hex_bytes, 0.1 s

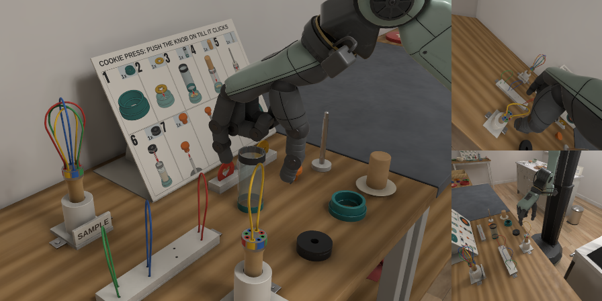R 40 316 576, -2 100 1, -87 -3 49, 45, tips 19 12 149, 19 100 150, 8 53 89, -13 48 79. Camera 567, 0 46 89, 100 0 0

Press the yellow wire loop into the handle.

8267CE8547988017FF9C7800800800800800800800800800800800800
